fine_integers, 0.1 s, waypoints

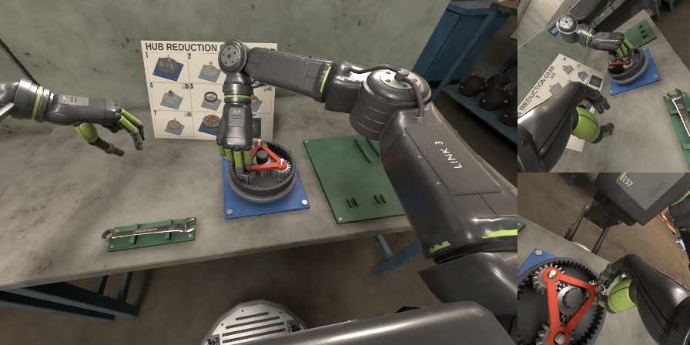R 450 -33 109, -1 0 -100, -98 21 0, 13, tips 15 33 124, 24 60 125, 6 61 125, -10 40 65, -21 39 59. L 479 223 170, 6 -17 -98, -34 93 -18, 26, tips 15 -26 124, 23 -67 126, 6 -67 125, -10 -40 66, -21 -39 59. Base. Head -9 50. Camera 99 -10 489, 63 -10 -77, -16 -99 0
45035,-3252,10901,19714,-24384,-14,1259,1526,3279,12380,2366,6020,12515,640,6057,12467,-992,4034,6503,-2103,3875,5875,47883,22337,17013,-5372,30563,-2745,2554,1504,-2650,12433,2335,-6702,12564,612,-6707,12512,-992,-4013,6571,-2093,-3859,5934,0,0,0,-1569,8742

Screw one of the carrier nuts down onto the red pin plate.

45076,-3334,10906,11300,-29367,25,0,1573,3909,12192,2366,5720,12415,637,5900,12371,-987,4029,6044,-1995,3879,5443,47868,22289,17023,-5367,30561,-2717,2537,1497,-2655,12436,2331,-6696,12566,611,-6792,12544,-999,-3987,6508,-2057,-3864,5939,3,11,4,-1494,8714
